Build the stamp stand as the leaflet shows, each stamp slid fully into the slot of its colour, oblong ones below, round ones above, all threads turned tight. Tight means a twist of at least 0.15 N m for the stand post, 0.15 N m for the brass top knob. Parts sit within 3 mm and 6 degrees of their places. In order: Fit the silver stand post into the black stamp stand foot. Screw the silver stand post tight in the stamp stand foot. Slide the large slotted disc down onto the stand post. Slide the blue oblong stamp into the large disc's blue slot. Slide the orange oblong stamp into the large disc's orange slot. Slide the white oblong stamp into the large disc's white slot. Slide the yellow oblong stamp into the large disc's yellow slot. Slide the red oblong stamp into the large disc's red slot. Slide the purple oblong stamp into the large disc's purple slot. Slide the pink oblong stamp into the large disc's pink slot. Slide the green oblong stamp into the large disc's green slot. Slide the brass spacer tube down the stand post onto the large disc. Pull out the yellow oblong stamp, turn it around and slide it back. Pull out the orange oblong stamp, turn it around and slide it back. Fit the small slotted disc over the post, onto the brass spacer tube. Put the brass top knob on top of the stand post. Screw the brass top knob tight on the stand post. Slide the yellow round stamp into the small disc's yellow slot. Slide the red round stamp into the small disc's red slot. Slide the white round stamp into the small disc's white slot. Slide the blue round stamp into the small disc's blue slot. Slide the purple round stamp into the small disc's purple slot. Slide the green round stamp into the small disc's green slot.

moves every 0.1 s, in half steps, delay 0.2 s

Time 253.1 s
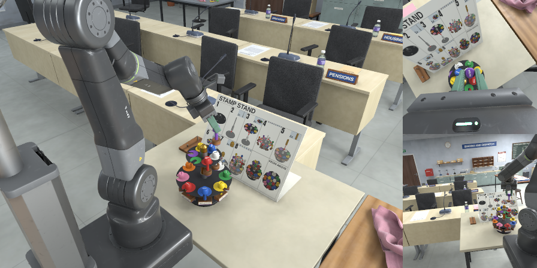C533 R506628463544589511525500403024e451526386

R386512534499544504500
R413546527499538504500
R445576518499532502500
R484600506499524502500
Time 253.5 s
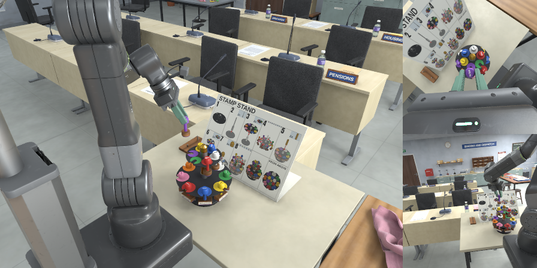C533 R482628470545589497493501400024e454525398

R511608499499516502500
R520588495501508502500
R516558496501504502500
R507526496
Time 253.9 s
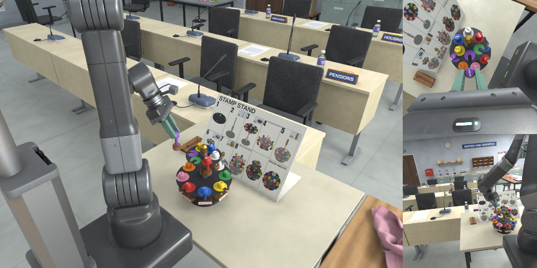C533 R479648471544589490478500402024e450527419

R503508497
hold
hold
hold
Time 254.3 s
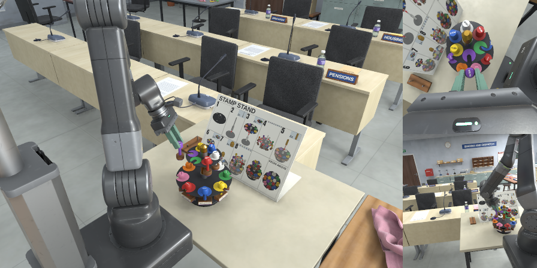C533 R480654471543590490477500403024e450527423

hold
R502500499
R504502499
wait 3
R512504495
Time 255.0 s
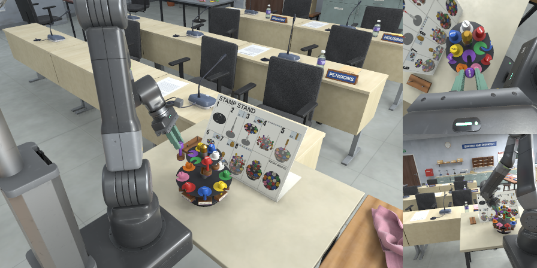C533 R481654471543590490477500403024e450527423

R523508492
R532510490
R534510491
R536510491
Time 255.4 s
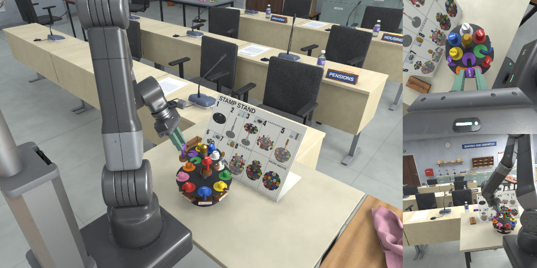C533 R485655470543590490477500403024e451528424

R533510493
R523512494
R509512496500500500510
hold
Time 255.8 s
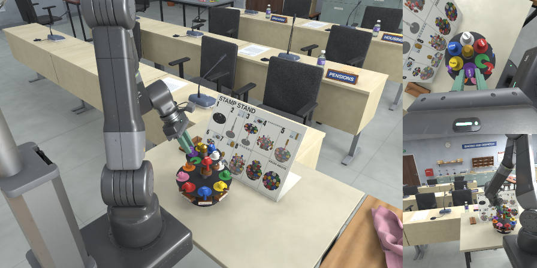C533 R491658468543590490477500403024e453528427

R500502500
hold
hold
hold
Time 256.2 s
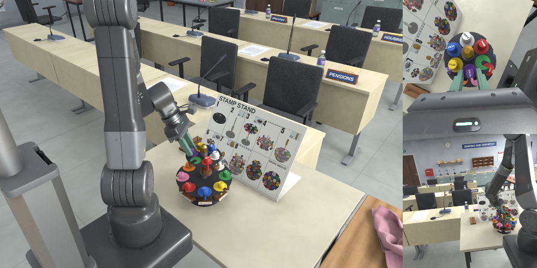C533 R491659468543590490477500403034e453529428

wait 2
R501482498
R502462501500500500514
R512436510
R526418524501500502500
R551422548502500509500
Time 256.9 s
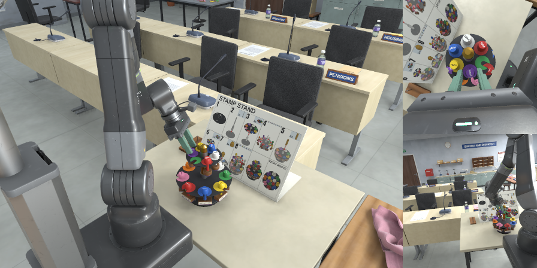C533 R492654469543590490477500403034e454527421

R574436569503500513500
R591458584504500516500
R595472589503500518500
R597482590503500519500
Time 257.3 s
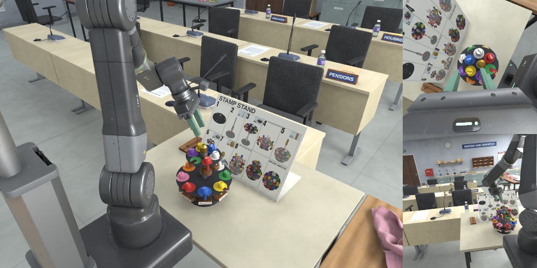C533 R504638480536593492477500403048e458527420

R597486592505500520500
R597488590505500518500
R595488589505500518500
R595488589505500518500
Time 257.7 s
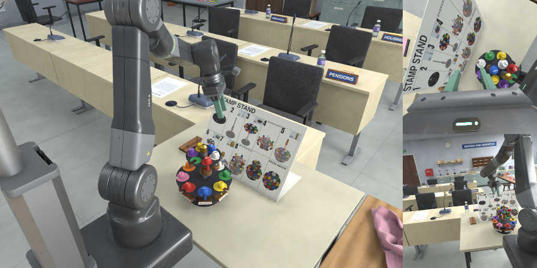C533 R524635500521598494477499403048e470533438

R595490589507502519500
R595500589507502519500
R593514589507500519500
R585542582505500518500
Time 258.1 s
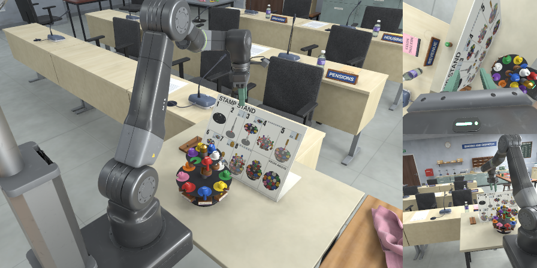C533 R545633519507600498476500403048e486546456

R574570571505500518500
R554598551507500519500
R534616533507500519500
R517626515507500519500
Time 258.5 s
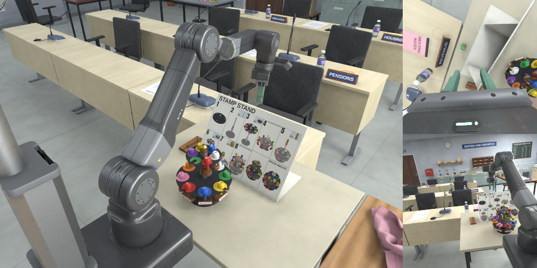C533 R562644535493600501476499403048e504569471

R505630505506500516500
R498626499505502512500
R496614499502502507500
R499584498501500504500
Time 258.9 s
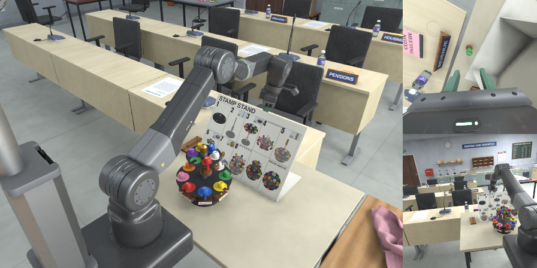C533 R566671539480598505476500403048e513585477

R501552498
R499522498
hold
R498498499
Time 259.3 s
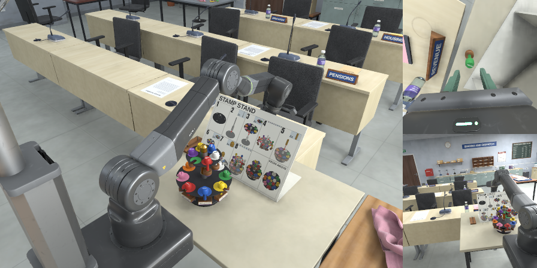C533 R566687539477597505476499403048e515593479

hold
R498500499
R499512498
R499524498
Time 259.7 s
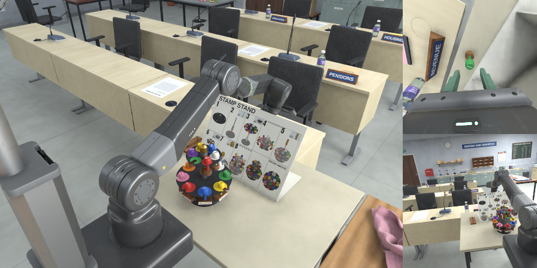C533 R566688539477597505476500403048e515593479

R501532498
R501528498500500500460
R499516498500500500460
R499504498501500498460
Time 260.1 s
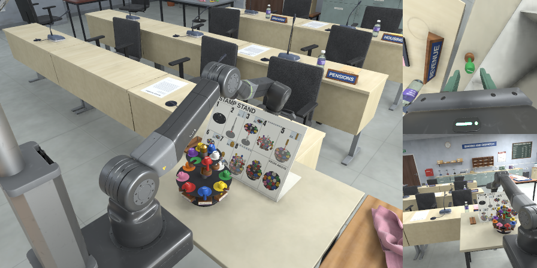C533 R566693539477597505476499403048e516596480

hold
hold
R498498499502500501471
R498496499
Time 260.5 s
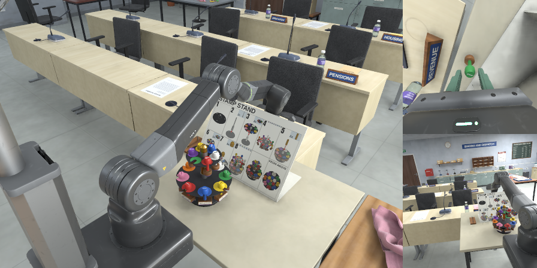C533 R566695539477597505476500403024e516596480

R499482498
R499460498
R499422498500498500500
R501392498500494500500
